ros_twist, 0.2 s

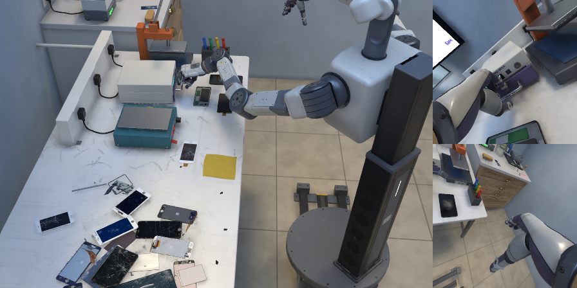R 589 -209 289, 0 0 -100, 100 0 0, 96, tips 15 -12 123, 21 106 124, 4 106 125, -13 107 122, -28 104 102. L 779 256 45, 25 29 -92, -59 -71 -38, 6, tips 15 -27 125, 21 -62 126, 5 -35 73, -9 -33 67, -19 -34 63. Base. Camera -703 1245 1301, 58 -46 -67, -62 -78 -1

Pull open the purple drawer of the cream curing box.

right_twist: {linear: {x: 0.000, y: 0.000, z: 0.000}, angular: {x: 0.00, y: 0.00, z: 0.00}}
right_gripper: {position: 0.096}
right_thumb: {thumb_x: 0.000, thumb_y: 0.000, thumb_z: 0.000}
right_index: {index_x: 0.000, index_y: 0.000, index_z: 0.000}
right_middle: {middle_x: 0.000, middle_y: 0.000, middle_z: 0.000}
right_ring: {ring_x: 0.000, ring_y: 0.000, ring_z: 0.000}
right_little: {little_x: 0.000, little_y: 0.000, little_z: 0.000}
left_twist: {linear: {x: -0.038, y: -0.045, z: -0.032}, angular: {x: 0.00, y: 0.00, z: 0.00}}
left_gripper: {position: 0.006}
left_thumb: {thumb_x: 0.000, thumb_y: 0.000, thumb_z: 0.000}
left_index: {index_x: 0.000, index_y: 0.000, index_z: 0.000}
left_middle: {middle_x: 0.000, middle_y: 0.000, middle_z: 0.000}
left_ring: {ring_x: 0.000, ring_y: 0.000, ring_z: 0.000}
left_little: {little_x: 0.000, little_y: 0.000, little_z: 0.000}
cmd_vel: {linear: {x: 0.000, y: 0.000}, angular: {z: 0.00}}
